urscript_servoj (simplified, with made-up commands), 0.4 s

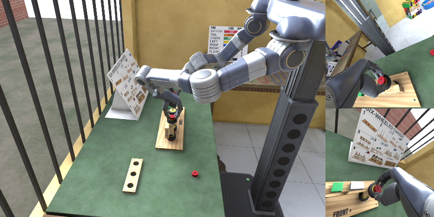R joints 28 37 -79 102 -3 -105 83, 466 -111 151, 2 -2 -100, 83 -56 3, 20, tips 15 29 124, 24 64 125, 6 65 125, -10 43 56, -22 41 51. L joints 18 73 -92 51 108 -102 -128, 465 118 149, -3 0 -100, 95 31 -3, 20, tips 15 -29 124, 24 -64 126, 6 -64 125, -10 -42 56, -22 -42 51. Torso joints 680. Base. Camera 423 1048 776, 8 -84 -53, -99 -10 1
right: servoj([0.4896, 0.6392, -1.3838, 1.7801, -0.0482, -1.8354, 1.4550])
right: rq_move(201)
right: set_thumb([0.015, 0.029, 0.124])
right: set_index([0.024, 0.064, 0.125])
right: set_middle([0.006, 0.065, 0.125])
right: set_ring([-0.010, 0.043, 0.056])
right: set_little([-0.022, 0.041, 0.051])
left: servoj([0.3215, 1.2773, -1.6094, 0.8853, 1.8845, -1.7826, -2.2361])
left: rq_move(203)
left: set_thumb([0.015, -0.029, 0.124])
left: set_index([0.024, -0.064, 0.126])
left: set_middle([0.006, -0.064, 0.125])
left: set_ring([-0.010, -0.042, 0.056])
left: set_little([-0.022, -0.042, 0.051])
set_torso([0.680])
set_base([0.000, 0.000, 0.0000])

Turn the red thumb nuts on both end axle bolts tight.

right: servoj([0.7518, 0.6728, -1.5625, 1.8927, 0.0718, -1.5582, 1.1364])
right: rq_move(176)
right: set_thumb([0.015, 0.024, 0.125])
right: set_index([0.024, 0.070, 0.126])
right: set_middle([0.006, 0.071, 0.126])
right: set_ring([-0.010, 0.044, 0.056])
right: set_little([-0.021, 0.041, 0.051])
left: servoj([0.4843, 1.2448, -1.5880, 1.0297, 1.9321, -1.6031, -1.9049])
left: rq_move(176)
left: set_thumb([0.015, -0.023, 0.124])
left: set_index([0.024, -0.070, 0.126])
left: set_middle([0.006, -0.070, 0.125])
left: set_ring([-0.011, -0.042, 0.057])
set_base([0.000, 0.000, -0.0001])
